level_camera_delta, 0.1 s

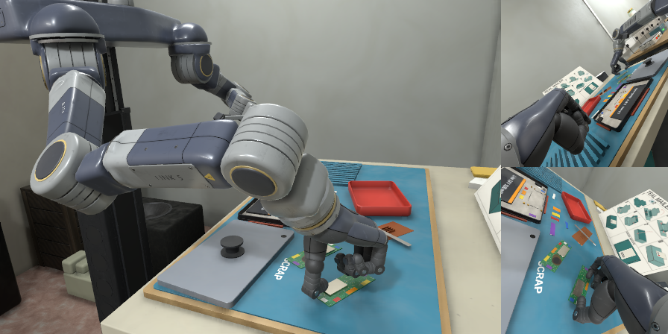R 99 280 391, 3 100 2, 81 -4 58, 23, tips 17 20 106, 17 73 108, 6 43 74, -10 40 66, -22 39 59. L 69 216 847, 32 79 -53, -41 61 68, 0, tips 21 -44 80, 17 -47 124, 6 -44 75, -10 -40 66, -22 -39 60. Base. Camera 1140, -1 28 96, 100 5 0

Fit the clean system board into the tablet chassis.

R500507500500501500500t500500500i500500500m500500500r500500500l500500500 L500500500t500500500i500499501m500500500r500500501l500500500 B500500500
